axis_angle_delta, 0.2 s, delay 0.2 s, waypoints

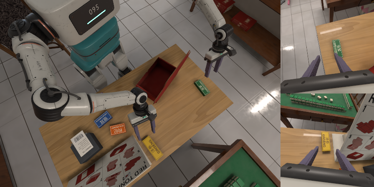R 606 -201 869, 48 -32 -81, -40 -91 13, 76. L 673 349 866, 35 -12 -93, -33 -94 0, 61. Base. Camera 604 -238 1600, -22 24 -94, 75 66 -1

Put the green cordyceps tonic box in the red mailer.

right position: 2.7 -0.3 -0.7; rotation: 0.13 -0.82 0.55 0.3; gripper: 7.6
left position: 1.2 -4.0 -0.8; rotation: 0.25 0.12 0.96 0.7
base: -0.1 0.0 0.0
